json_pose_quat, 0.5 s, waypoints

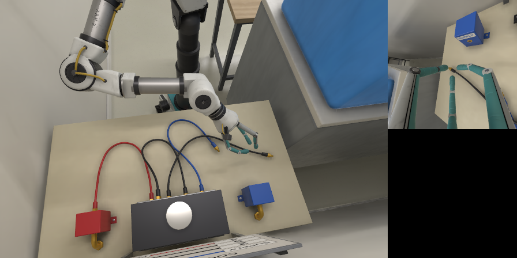R 612 -30 1008, 56 48 -67, -49 -47 -74, 27, tips 0 -20 200, 17 10 199, -17 10 200. Base. Camera 731 -354 1716, -35 21 -91, 42 90 5
{"arm": {"position": [0.612, -0.030, 1.008], "rotation": [0.364, -0.838, 0.367, -0.175], "gripper": 0.027, "thumb": [0.000, -0.020, 0.200], "index": [0.017, 0.010, 0.199], "middle": [-0.017, 0.010, 0.200]}, "base": [0.000, 0.000, 0.000]}

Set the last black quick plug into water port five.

{"arm": {"position": [0.624, 0.045, 0.944], "rotation": [0.362, -0.874, 0.299, -0.125], "middle": [-0.017, 0.010, 0.199]}}
